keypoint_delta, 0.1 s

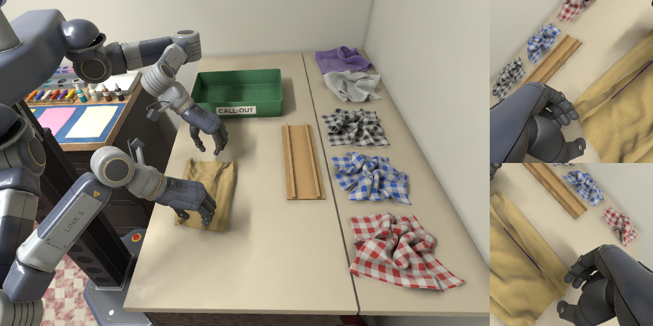R -160 581 435, 1 100 0, 98 -1 20, 27, tips 15 26 124, 21 67 125, 4 67 125, -13 67 122, -27 70 110. L -143 579 663, 1 100 0, -96 1 28, 27, tips 15 -26 124, 21 -68 125, 4 -68 125, -12 -67 122, -28 -70 109. Base. Camera 641, -5 70 72, 100 7 0

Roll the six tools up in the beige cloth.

R485496506491498498499500501t500500500i500500500m500500500r500501499l500500500 L482497505502499498493499500t500500500i500500500m500500500r499500500l500501500
